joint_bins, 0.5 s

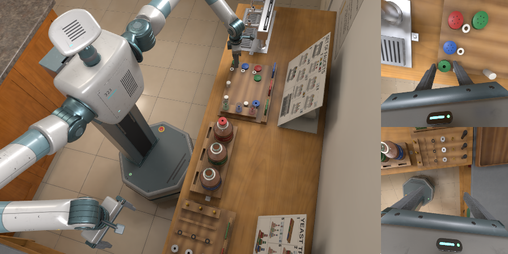R joints -10 123 12 123 118 -73 35, 427 -429 383, 0 0 -100, 0 -100 0, 128. L joints 88 97 -122 111 -103 59 -131, 327 615 40, 0 0 -100, 54 -84 0, 56. Torso joints 743. Base. Camera 819 -334 1345, -34 31 -89, 84 52 -14

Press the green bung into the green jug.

128 128 128 128 128 128 128 255 128 128 129 128 129 129 128 57 128 128 128 128
